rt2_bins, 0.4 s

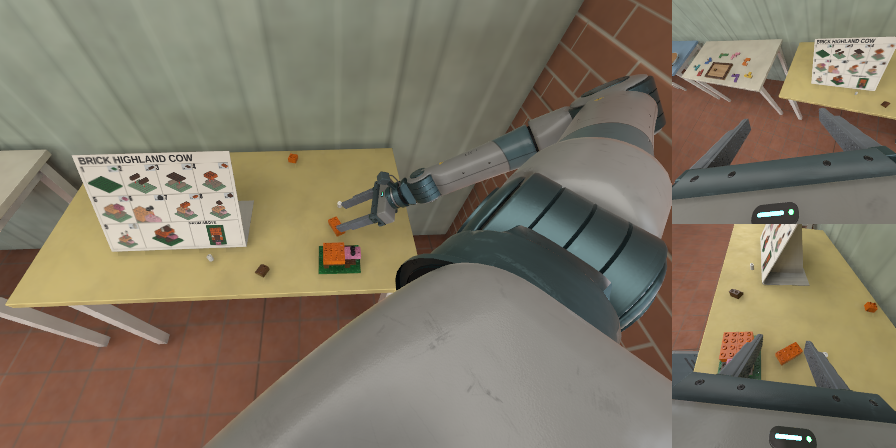R 455 -411 102, 60 45 -66, 60 -80 0, 77. L 463 397 594, 68 -3 -73, -24 -95 -18, 128. Base. Head -43 55. Camera 106 -50 779, 42 -39 -82, -68 -73 0

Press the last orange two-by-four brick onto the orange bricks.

0 135 124 127 127 128 156 95 128 128 128 128 128 128 0 128 128 128 128 128
